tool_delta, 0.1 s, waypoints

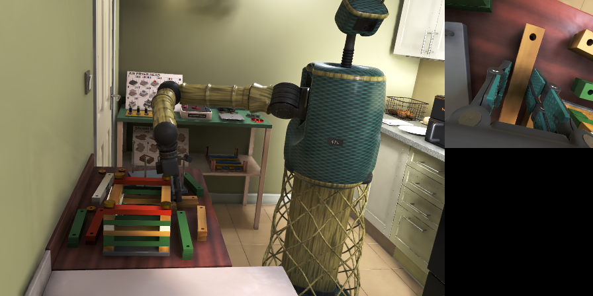R -125 584 1313, 17 98 3, 18 0 -98, 36. Base. Camera 626, 2 29 96, 100 -9 0

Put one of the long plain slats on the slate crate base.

R499501502500500499464 B500500500
